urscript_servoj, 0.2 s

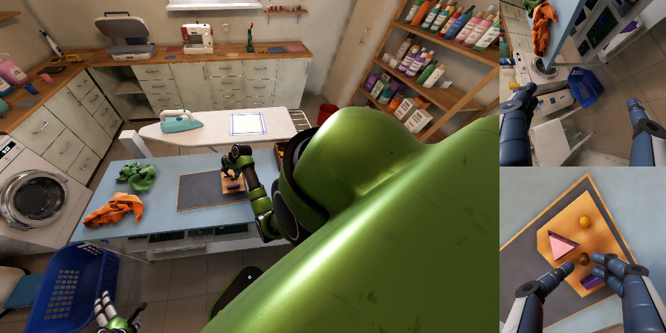R joints 28 8 97 31 -79 131, 528 -395 64, 0 0 -100, -92 -39 0, 24, tips 0 -21 146, 12 20 147, -12 20 146. L joints 6 -30 142 0 -106 0, 368 251 142, 72 8 -69, -69 -7 -72, 126, tips 0 75 145, 12 -74 147, -12 -74 147. Torso joints 657. Base. Head -48 52. Camera 82 -56 856, 41 -46 -79, -74 -67 0
servoj([0.4860, 0.1436, 1.6955, 0.5343, -1.3782, 2.2790]) # right
rq_move(207) # right
set_thumb([0.000, -0.021, 0.146]) # right
set_index([0.012, 0.020, 0.147]) # right
set_middle([-0.012, 0.020, 0.146]) # right
servoj([0.0994, -0.5254, 2.4777, -0.0058, -1.8422, 0.0046]) # left
rq_move(0) # left
set_thumb([0.000, 0.075, 0.145]) # left
set_index([0.012, -0.074, 0.147]) # left
set_middle([-0.012, -0.074, 0.147]) # left
set_torso([0.657])
set_base([0.000, 0.000, 0.0000])
set_head([-0.8376, 0.9085])

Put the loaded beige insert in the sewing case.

servoj([0.4875, 0.1360, 1.6437, 0.5417, -1.3262, 2.2466]) # right
rq_move(225) # right
set_thumb([0.000, -0.015, 0.146]) # right
set_index([0.012, 0.015, 0.147]) # right
set_middle([-0.012, 0.015, 0.146]) # right
set_base([0.000, 0.000, 0.0004])
